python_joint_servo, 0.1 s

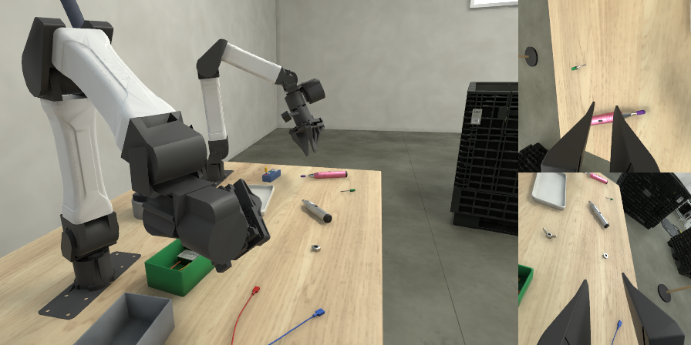R joints -26 3 121 57 29 40, 340 -254 968, 36 79 -49, 76 5 65, 45. L joints -19 -4 119 44 69 57, 379 307 927, 43 -23 -87, -84 25 -48, 26. Camera 502 -761 1194, -25 92 -30, 97 25 -3
right.servo_j([-0.446, 0.053, 2.119, 0.995, 0.513, 0.706])
right.gripper.move(0.045)
left.servo_j([-0.327, -0.073, 2.076, 0.773, 1.201, 0.995])
left.gripper.move(0.026)

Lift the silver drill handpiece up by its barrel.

right.servo_j([-0.389, 0.083, 2.073, 1.002, 0.514, 0.605])
left.servo_j([-0.257, -0.013, 2.002, 0.776, 1.273, 0.919])
